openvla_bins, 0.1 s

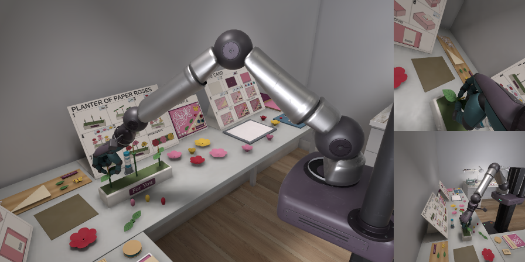R -298 146 943, 0 90 43, -97 -10 20, 5, tips 17 31 108, 18 56 109, 7 44 66, -10 41 59, -21 41 53. Base. Camera 645, -2 -90 -44

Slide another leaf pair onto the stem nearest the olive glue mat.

128 128 128 128 128 128 11 128 127 128 128 130 129 128 128 128 128 128 128 128 128 128 128 128 128
